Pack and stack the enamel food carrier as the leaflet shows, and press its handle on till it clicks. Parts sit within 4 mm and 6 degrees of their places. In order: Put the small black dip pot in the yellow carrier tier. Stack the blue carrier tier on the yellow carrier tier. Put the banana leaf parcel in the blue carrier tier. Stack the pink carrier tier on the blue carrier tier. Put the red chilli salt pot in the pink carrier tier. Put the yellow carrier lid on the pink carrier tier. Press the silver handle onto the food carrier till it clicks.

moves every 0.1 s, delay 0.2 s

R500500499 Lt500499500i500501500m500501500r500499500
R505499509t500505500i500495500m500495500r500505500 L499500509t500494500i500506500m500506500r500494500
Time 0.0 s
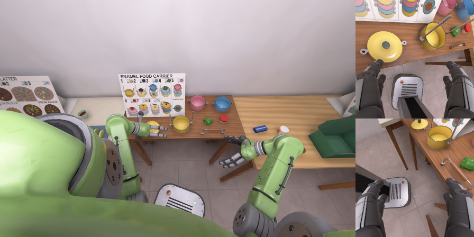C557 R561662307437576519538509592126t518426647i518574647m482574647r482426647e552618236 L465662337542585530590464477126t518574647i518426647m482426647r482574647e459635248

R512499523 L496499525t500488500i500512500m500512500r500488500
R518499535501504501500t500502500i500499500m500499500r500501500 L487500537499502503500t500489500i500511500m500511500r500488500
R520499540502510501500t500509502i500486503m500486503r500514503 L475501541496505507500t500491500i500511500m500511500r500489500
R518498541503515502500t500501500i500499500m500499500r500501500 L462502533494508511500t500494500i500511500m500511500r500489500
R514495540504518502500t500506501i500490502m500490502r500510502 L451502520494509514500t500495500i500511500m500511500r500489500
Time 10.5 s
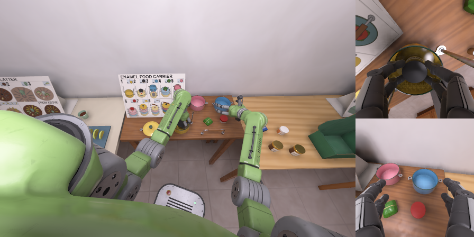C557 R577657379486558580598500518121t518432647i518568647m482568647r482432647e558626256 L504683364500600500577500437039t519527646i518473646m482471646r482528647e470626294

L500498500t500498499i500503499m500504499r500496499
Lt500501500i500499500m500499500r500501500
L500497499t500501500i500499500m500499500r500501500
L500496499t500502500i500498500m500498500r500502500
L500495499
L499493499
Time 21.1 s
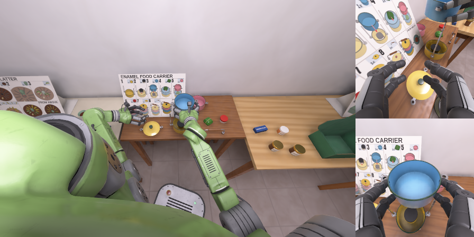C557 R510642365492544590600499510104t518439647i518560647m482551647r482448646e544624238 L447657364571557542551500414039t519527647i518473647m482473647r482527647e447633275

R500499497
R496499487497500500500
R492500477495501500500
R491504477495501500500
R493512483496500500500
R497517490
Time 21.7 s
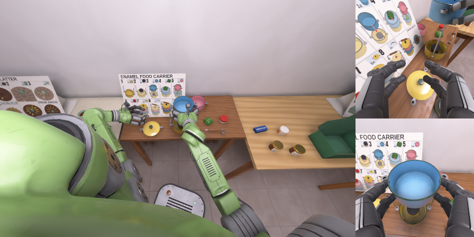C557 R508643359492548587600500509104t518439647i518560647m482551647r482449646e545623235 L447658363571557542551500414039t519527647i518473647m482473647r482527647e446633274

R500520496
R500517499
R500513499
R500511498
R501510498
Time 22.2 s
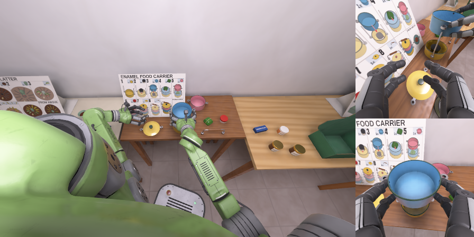C557 R506652356492550586600500509104t518439647i518560647m482551647r482449646e546625233 L447658364571557542551500414039t519527647i518473647m482473647r482527647e446633275

R501506498
Rt500512501r500512500
hold
hold
R500513498
R500528498500500500500
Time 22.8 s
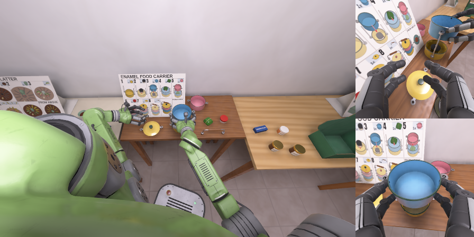C557 R506655356492550586600500509104t518440646i518560647m482551647r482449646e546626233 L447657364571557542551500414039t519527647i518473647m482473647r482527647e446633275

R501537498
R501535499
R501528498500500500500
R501519498
R500509498
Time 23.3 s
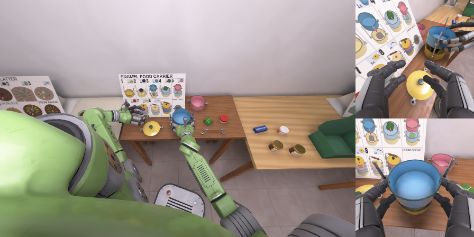C557 R506669356492551586600500509104t519440646i518560647m482551647r482449646e546629234 L447657364571557542551500414039t519527647i518473647m482473647r482527647e447633275

hold
hold
hold
R501499499t500506501i500492501m500494500r500506500
Rt500501500i500500501m500500501r500500501
Rt500499500i500501500m500501500r500499500
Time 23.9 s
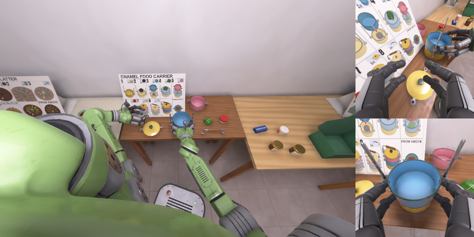C557 R506674356492551586600500509104t519440646i518560647m482551647r482449646e545630234 L447657364571557542551500414039t519527647i518473647m482473647r482527647e447633275

Rt500498500i500501500m500501500r500498500
Rt500498500i500502500m500502500r500498500
Rt500497500i500502500m500503500r500497500
Rt500494500i500508500m500512500r500488500
Rt500493500i500510500m500515500r500485500
Rt500496500
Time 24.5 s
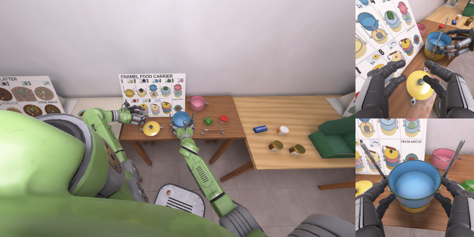C557 R506674356492551586600500509113t519435646i518564647m482555647r482445647e545630234 L447657364571557542551500414039t519527647i518473647m482473647r482527647e446633275

Ri500501500
Rt500501500i500497500
Ri500496500
R501497494
R502493485
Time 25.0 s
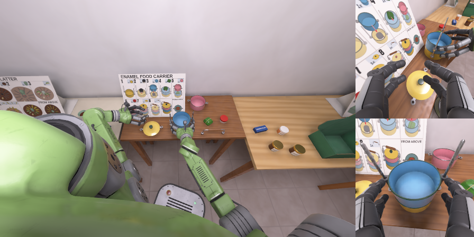C557 R506674356492551586600500509124t519431646i518570647m482569647r482431647e545630234 L447657364571557542551500414039t519527647i518473647m482473647r482527647e447633275

R503489476
R504488472
R504488474
R503491479
R502494487
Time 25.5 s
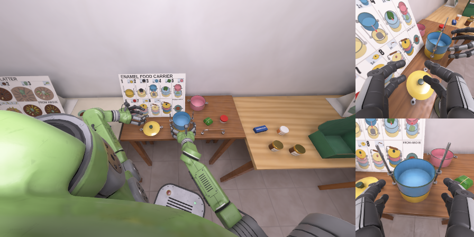C557 R507670347492551586600500509122t519431646i518569647m482569647r482431647e549629227 L448657364571557542551500414039t519527647i518473647m482473647r482527647e447633275

R500497494
hold
hold
hold
hold
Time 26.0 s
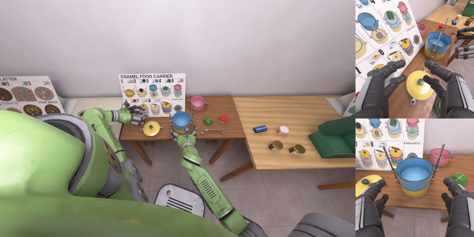C557 R507668342492551586600500509122t519431646i518569647m482569647r482431647e552628223 L447657364571557542551500414039t519527647i518473647m482473647r482527647e446633275

R508496501496496500500t500503500i500498500m500498500r500503500
R515492504493491499500t500508500i500493500m500492500r500509500
R521488507491487498500t500512500i500489499m500489500r500512500
R523488509489485497500t500510500i500490499m500489500r500512500
R523488511489483497500t500507500i500489500m500489500r500512500
R522489512489483496500t500504500i500488500m500489500r500512500
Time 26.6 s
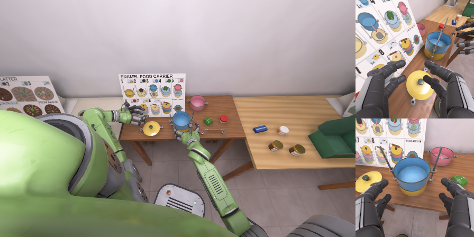C557 R512666344484558580598500519107t519439646i518562647m482561647r482439647e551625222 L447657364571557542551500414039t519527647i518473647m482473647r482527647e446633275

R522491513489483496500t500505500i500488500m500489500r500512500
R522493514489483495500t500506500i500488500m500489500r500512500
R523495515490483494500t500508500i500488500m500489500r500512500
R523496516490484493500t500509500i500490500m500489500r500505500
R522498516491484493500t500509500i500495500m500495500r500505500
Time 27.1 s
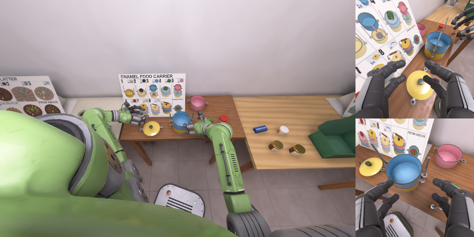C557 R523662350468574560588500547079t519449646i518544647m482545647r482457647e547620236 L447657364571557542551500414039t519527647i518473647m482473647r482527647e447633275

R522499515491484492500t500509500i500497500m500496500
R522502515491484492500t500505500
R521503516492484491500t500505500
R520505516493484491500t500502500i500496499m500496499r500504499
R520506515493484490500t500506499i500490498m500490498r500510498
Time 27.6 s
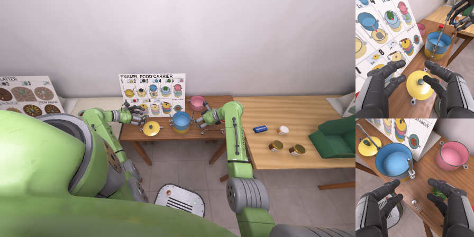C557 R535662358464586536570500571057t519462647i518535647m482535647r482465647e550614258 L447657364571557542551500414039t519527647i518473647m482473647r482527647e446633274

R520507515494484489500t500501500i500499500m500498500r500501500
R519509515495484489500i500503501m500503501r500497501
R518511514495484489500m500505501
R517512513496484489500
R516513512497484489500
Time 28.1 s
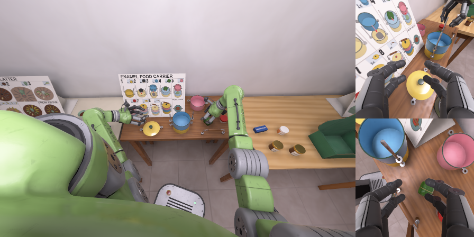C557 R545666365472595515547500588049t519466646i518531646m482531646r482469646e554606279 L447657363571557542551500414039t519527647i518473647m482473647r482527647e446633274

R515513510498486490500r500499500
R512511507499488491500
R509508505499491493500
R505505502
hold
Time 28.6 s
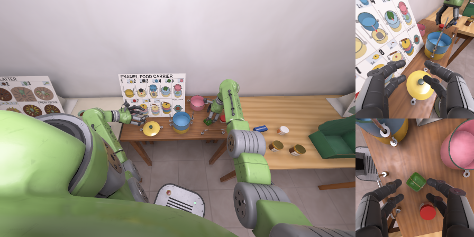C557 R554673371486599503522500598052t519466646i518534647m482534647r482466647e554602292 L447657363571557542551500414039t519527647i518473647m482473647r482527647e446633274

hold
R500498498501500500500
hold
hold
R498509499500500496500
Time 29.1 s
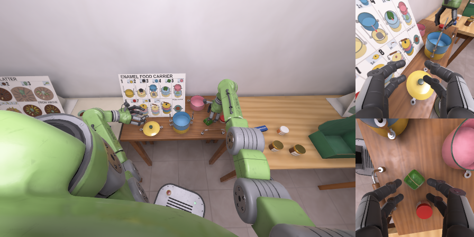C557 R555674372490599502518500598052t519466646i518534647m482534647r482466647e554601294 L447657363571557542551500414039t519527647i518473647m482473647r482527647e446633274

R496519499499500493500
R495525498499500492500
R497522499499500494500
R498520498
R500515499
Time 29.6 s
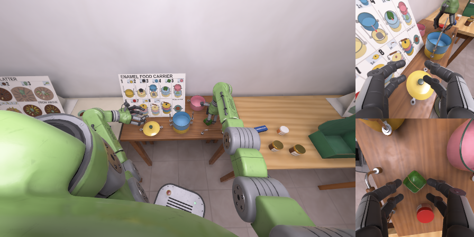C557 R554681372497600500518500598052t519466646i518534647m482534647r482466647e551603296 L447657363571557542551500414039t519527647i518473647m482473647r482527647e446633274

R501510498
hold
hold
hold
hold
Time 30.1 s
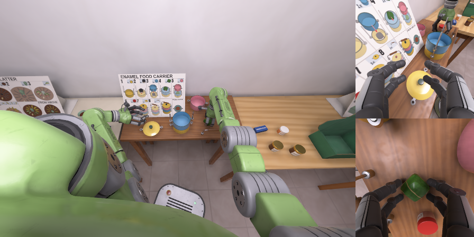C557 R553688372500600500517500598052t519466646i518534647m482534647r482466647e550604297 L447657363571557542551500414039t519527647i518473647m482473647r482527647e446633274

hold
Rt500505500i500495500m500495500r500505500
hold
Rt500505500i500495500m500495500r500505500
Rt500505500i500495500m500495500r500505500
Rt500505500i500495500m500495500r500505500
Rt500505500i500495500m500494500r500506500
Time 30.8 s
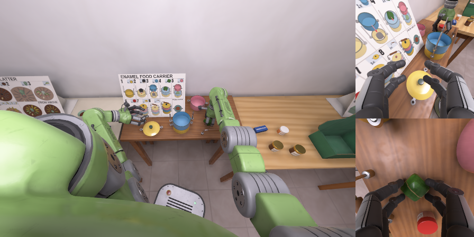C557 R553688372500600500518500598043t519470647i518529647m482529647r482471647e550604297 L447657363571557542551500414039t519527647i518473647m482473647r482527647e446633274

Rt500501500i500495500m500499500r500501500
Rt500503499i500495498m500495498r500505498
Rt500506498i500491497m500490497r500510497
hold
R500491499500498499500
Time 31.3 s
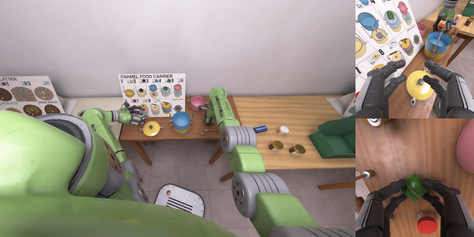C557 R553688372500600500518500598035t519474647i518525647m482526647r482474647e550604297 L447657363571557542551500414039t519527647i518473647m482473647r482527647e446633274

R500478498500495499500t500506498i500491497m500490497r500510497
R498464498501490500500t500507498i500490497m500489497r500511497
R495457497500485501500t500508498i500489497m500488497r500512497
R491453497500482500500t499509498i500487496m500486496r500513496
R486453496500481500500i500486496r500514496
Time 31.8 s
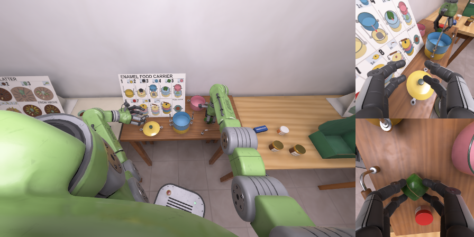C557 R553680371500600500510500599032t519476646i518524646m482524646r482476646e550603295 L447658363571557542551500414039t519527647i518473647m482473647r482527647e446633274

R481455495500481500500e492488497
R477457494499481500500e490489500
R473461493499481500500e488486500 Le500500501
R469464493499481500500
R464468492499481500500
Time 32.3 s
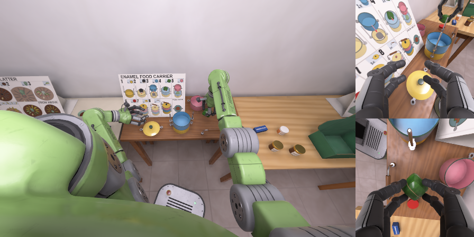C557 R545658370500600501478499598030t519476646i518523646m482524646r482477646e546597292 L447658363571557542551500414039t519527647i518473647m482473647r482527647e446633274

R461472491500481500500
R458480490500481501500
R456487490500481501500
R456497490499482500500
R459506490499482500500
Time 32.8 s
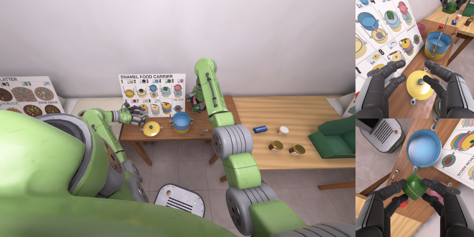C557 R526643367500600501447499585030t518476646i518523646m482524646r482477646e538591291 L447658363571557542551500414039t519527647i518473647m482473647r482527647e447634274

R466513492500484500500
R476514494501488501500
R487511496500493501500
R495505497
hold
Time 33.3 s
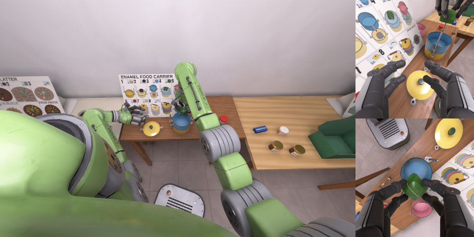C557 R507646364500600501425500566030t518477646i518523646m482524646r482477646e529593290 L448658363571557542551500414039t519527647i518473647m482473647r482527647e447634274

R501499498
hold
R501507499
R501520499
R501533499500499499500
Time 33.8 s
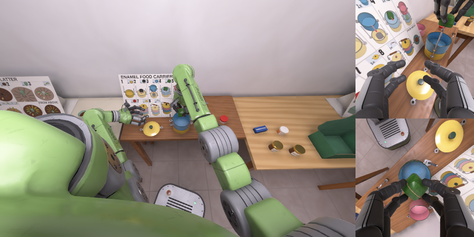C557 R505648363500600500423500564030t518477646i518523646m482524646r482477646e529593290 L448658363571557542551500414039t519527647i518473647m482473647r482527647e447634274

R501539499
R501540499501499499500e499521500 Le499499501
R501536498e499518500
R501530498e499514501 Le499500501
R500521498e500508501
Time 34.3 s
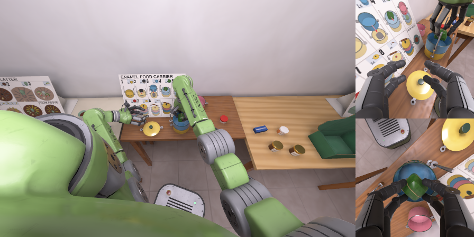C557 R505664364501600500422501563030t518477646i518523646m482524646r482477646e528601290 L448658363571557542551500414039t519527647i518473647m482473647r482527647e447634274

R500513498e499505502
Re499503501 Le499500501
hold
hold
R501499499
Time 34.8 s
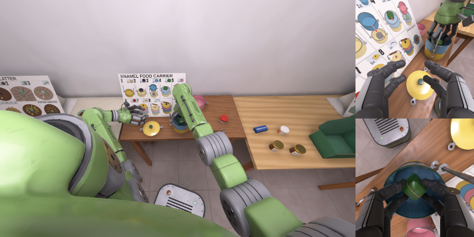C557 R505673364501600500422501563030t518477646i518523646m482524646r482477646e528604290 L448657363571557542551500414039t519527647i518473647m482473647r482527647e447633274

R501499499500500500500t500507497i500489496m500488496r500511496
Rt500502499i500495498m500495498r500504498
R501498499t500497500i500503500m500503500r500497500
R500497499t500495501i500506501m500505501r500494501
R500496498t500495501i500507501m500506501r500493501
R500496498m500506501
R501494498t500499500i500505500m500505500
